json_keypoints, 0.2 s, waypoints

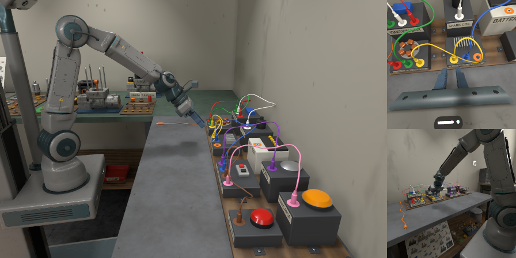R 592 68 105, 63 -11 -77, -17 -99 1, 20. Camera 366 -942 495, 17 91 -37, 98 -19 0
{"arm": {"points": [515.6, 81.3, 197.1, 595.0, 87.7, 105.1, 588.2, 47.8, 105.3]}}

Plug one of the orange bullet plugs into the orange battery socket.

{"arm": {"points": [505.7, 75.7, 230.5, 556.3, 110.8, 124.7, 567.2, 63.6, 125.3]}}
